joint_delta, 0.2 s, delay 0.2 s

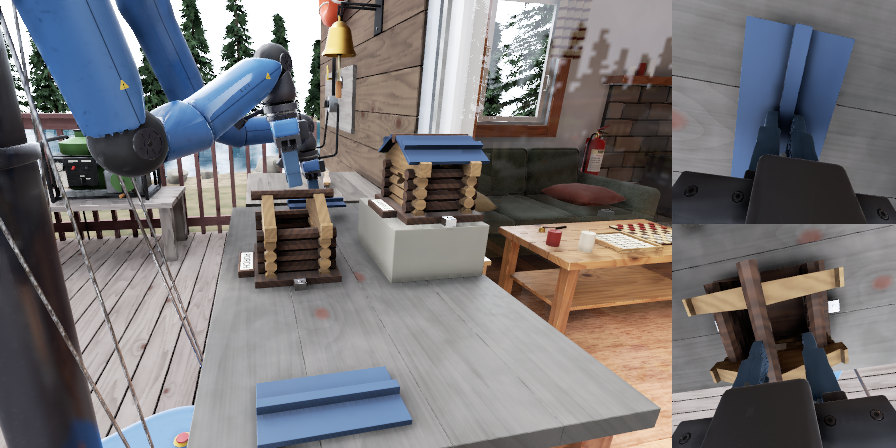R joints -45 9 110 -7 -112 42, 392 65 208, 17 1 -99, 0 -100 -1, 37. L joints 31 14 78 6 -84 -31, 498 443 70, 18 -2 -98, 0 -100 2, 13. Torso joints 794. Base. Camera 314 -715 362, 20 93 -31, 98 -21 2

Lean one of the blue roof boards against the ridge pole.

R612418579529503402500 L479443635538398537487 B500500500
